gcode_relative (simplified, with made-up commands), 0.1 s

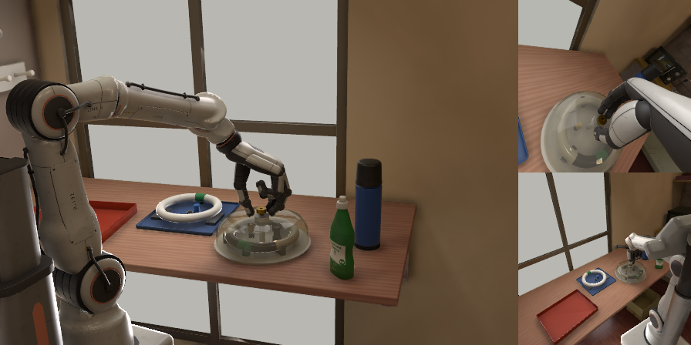R 513 -166 870, -1 1 -100, 67 -74 -1, 32, tips 22 40 176, 34 92 178, 9 93 178, -14 57 94, -30 56 85. Base. Camera -749 -806 1433, 85 43 -31, 44 -90 -3

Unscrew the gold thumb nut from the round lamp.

G91 G1 X0.5 Y0.0 Z0.0 A-0.1 B0.0 C-8.9 S31.4
